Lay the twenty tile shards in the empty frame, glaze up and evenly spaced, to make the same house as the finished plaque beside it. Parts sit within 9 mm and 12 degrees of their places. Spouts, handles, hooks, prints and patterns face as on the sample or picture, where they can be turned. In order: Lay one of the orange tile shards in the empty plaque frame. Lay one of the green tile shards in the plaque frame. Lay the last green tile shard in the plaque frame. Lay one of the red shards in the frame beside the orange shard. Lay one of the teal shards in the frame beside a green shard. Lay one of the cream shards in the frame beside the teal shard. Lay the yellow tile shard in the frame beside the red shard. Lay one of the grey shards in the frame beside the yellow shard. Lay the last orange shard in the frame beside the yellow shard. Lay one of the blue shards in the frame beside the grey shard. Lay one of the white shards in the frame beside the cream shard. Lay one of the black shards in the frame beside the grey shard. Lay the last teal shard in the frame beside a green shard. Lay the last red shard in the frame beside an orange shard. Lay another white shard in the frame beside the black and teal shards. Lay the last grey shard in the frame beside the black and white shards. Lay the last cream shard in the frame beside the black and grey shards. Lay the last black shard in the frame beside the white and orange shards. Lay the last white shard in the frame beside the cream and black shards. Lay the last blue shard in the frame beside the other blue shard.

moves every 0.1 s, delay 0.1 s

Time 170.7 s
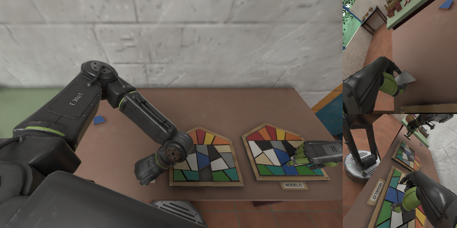C553 R620634291500600501401500514044t515506625i515587625m506544574r490540566l479539559e631568220 L480639286502600500594499533019t515477624i515431625m507456564r490459558l479460552e447567329

L510500510501457497500t501485497i502515496e469499497
L510499510501457498500r499499499l500499499
L511499510502458498500
L511499510502458498500
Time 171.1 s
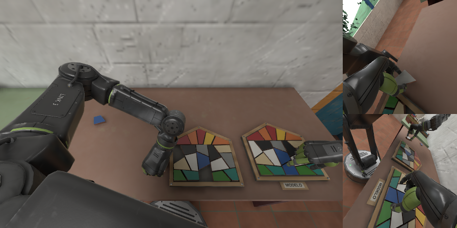C553 R620633291500600501401500514044t515506625i515587625m506544574r490540566l479539559e631568220 L485639291503600504555495583019t515477624i515431625m507455563r490459557l478458551e434567327

L511499510502457498500r500498499e473501492
L511499510503457499500e475497493
L511499509503458499500e477499492
L511499509503458499500e478498492
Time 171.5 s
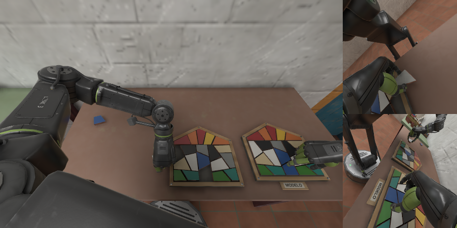C553 R620633291500600501401500514044t515506625i515587625m506544574r490540566l479539559e631568220 L491639296500600509494491599019t515477624i515431625m507455563r490457556l478458551e423567324

L511499510503457500500
L511499510502457500500
L511499510502457500500
L511499510502457501500
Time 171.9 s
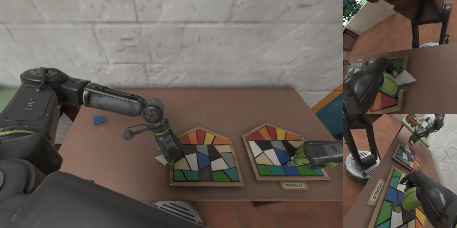C553 R620633291500600501401500514044t515506625i515587625m506544574r490540566l479539559e631568220 L496639300493599511435487575019t515477624i515431625m507455563r490457556l478458551e415567321

L512499510502457502500
L512500511501457502500
L511501510501458501500
L509503509501463501500
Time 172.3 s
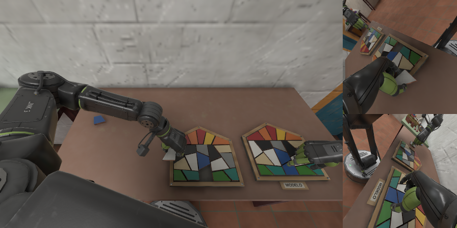C553 R620633291500600501401500514044t515506625i515587625m506544574r490540566l479539559e631568220 L501640305484599506404483522019t515477624i515431625m507455563r490457556l478458551e413569320

L507504507501471501500
L504504504501481501500
L502502502500490501500e506503502
L500500501500496500500
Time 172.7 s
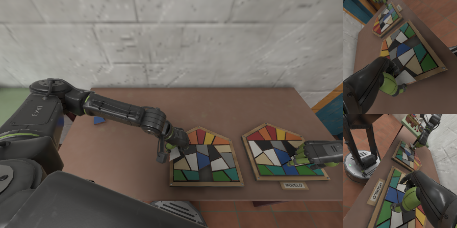C553 R620633291500600501401500514044t515506625i515587625m506544574r490540566l479539559e631568220 L504642308481598500403481485019t515477624i515431625m507455563r490457556l478458551e415575319

hold
hold
hold
L499503499500499500500
L499507500500497500500
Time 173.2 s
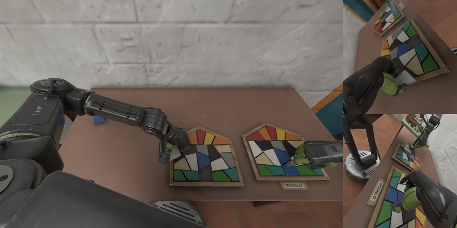C553 R620633291500600501401500514044t515506625i515587625m506544574r490540566l479539559e631568220 L504642308481598500403481483019t515477624i515431625m507455563r490457556l478458551e416574320

L499508500
L499507500
L499505500
L499503499
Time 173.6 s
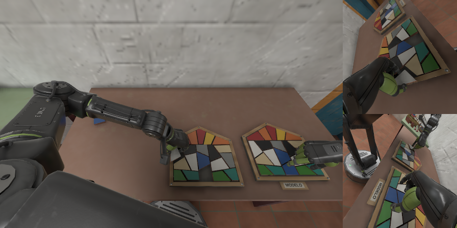C553 R620633291500600501401500514044t515506625i515587625m506544574r490540566l479539559e631568220 L504645308481598499404481480019t515477624i515431625m507455563r490457556l478458551e416577319

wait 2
Lt501489498i501511498
Lt501496499i501504499
Lt500501500i500499500
Lt500503500i500497500
Lt500504500i500496500
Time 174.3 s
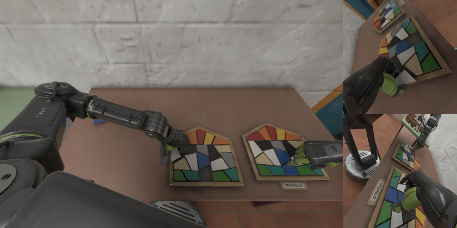C553 R620633291500600501401500514044t515506625i515587625m506544574r490540566l479539559e631568220 L504646308481598499404481481022t514479624i515429625m507455563r490457556l478458551e416577319

hold
Lm500500502r500501501l500501501
L499499500m500501503r500501502
L499499500500500499500
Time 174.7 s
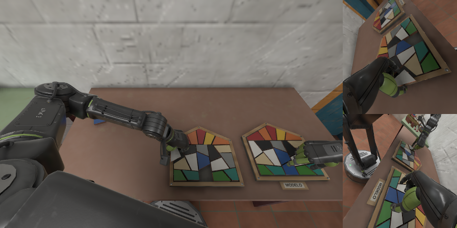C553 R620633291500600501401500514044t515506625i515587625m506544574r490540566l479539559e631568220 L504646308481598499404481481026t514482624i515427625m507455564r490457556l478459551e416577319

L497498499502500492500i500498500r500500502l501500502
L495496498503500485500r500500501
L493496497504500481500i500499500m500500503r500500502l501501502
L495496498504500482500t501500500m500500505r500501504l500501504
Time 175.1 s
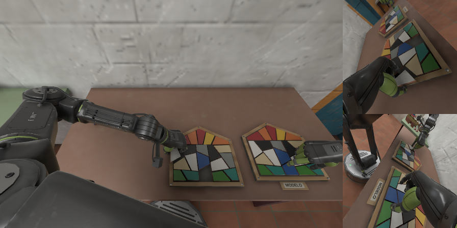C553 R620633291500600501401500514044t515506625i515587625m506544574r490540566l479539559e631568220 L503645308495600502402496480027t514482624i515425625m507456566r490458559l479459553e409578315

L500498499502500489500m500500506r500501504l500501504
L505499500501500496500m500500505r500501504l500501504
L509499501t500499500m500500504r500501503
L510499500r500501503l500500502
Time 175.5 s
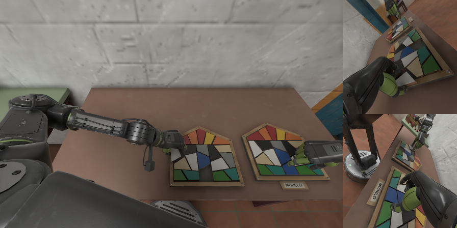C553 R620633291500600501401500514044t515506625i515587625m506544574r490540566l479539559e632568220 L505645308509599505403510480027t515482624i515425625m507456572r490459563l478461558e403580309

L507499500
L504499500
Ll501500500
L500499499l501500500
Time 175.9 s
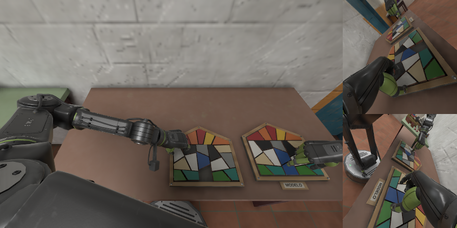C553 R620633291500600501401500514044t515506625i515587625m506544574r490540566l479539559e631568220 L508645308509599505403510480026t515481624i515425625m507456574r490460566l478461559e406582311

L499497499
L497495499
L496493500500499500500
L496492501500497500500
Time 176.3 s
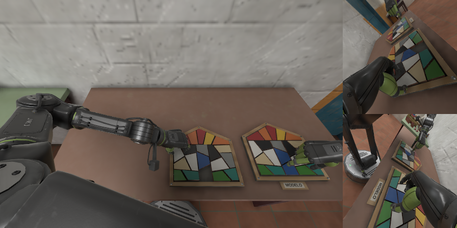C553 R620633291500600501401500514044t515506625i515587625m506544574r490540566l479539559e631568220 L508644308509599505403510480026t515481624i515425625m507456574r490460566l479461559e405581311

L490490503500491500500
L482490507500484500500
L473493511499475500500e482499485
L466496514499468500500e481499483
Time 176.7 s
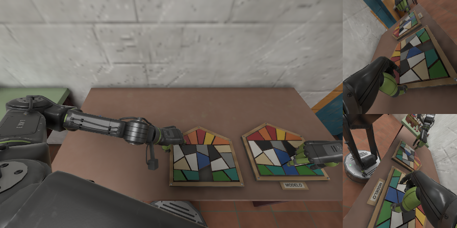C553 R620633291500600501401500514044t515506625i515587625m506544574r490540566l479539559e631568220 L502640311508600506408510463026t515481624i515425625m507456574r490460566l479461559e401581308

L463498516500464501500
L461499517499462501500
L460499518499461500500
L460500517499461501500
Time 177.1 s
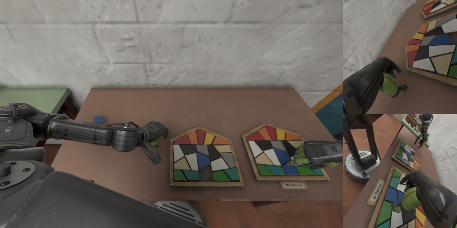C553 R620633291500600501401500514044t515506625i515587625m506544574r490540566l479539559e631568220 L486639318503600507440508420026t515481624i515425625m507456574r490460566l479461559e394581301

L460500517499461501500
L460500518499461500500
L460500518499461500500e500500500
L460500517499461500500e501499502
